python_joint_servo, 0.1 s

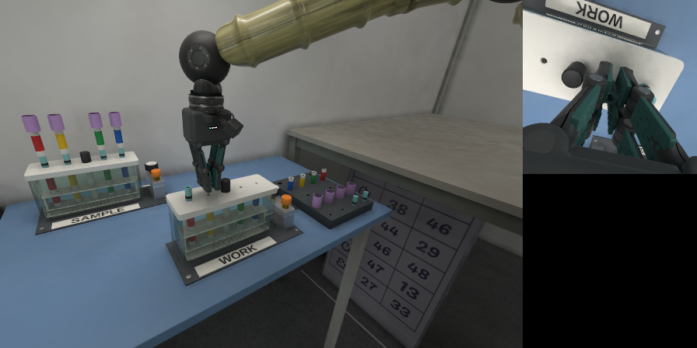R joints 141 12 48 96 -39 -67 52, 703 45 1025, 0 0 -100, -2 100 0, 8. Torso joints 485. Camera 272 218 1244, 74 -53 -40, -56 -83 6
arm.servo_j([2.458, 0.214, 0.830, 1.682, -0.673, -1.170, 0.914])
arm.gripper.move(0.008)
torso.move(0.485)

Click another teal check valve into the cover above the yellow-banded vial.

arm.servo_j([2.456, 0.213, 0.826, 1.686, -0.675, -1.163, 0.914])
arm.gripper.move(0.000)
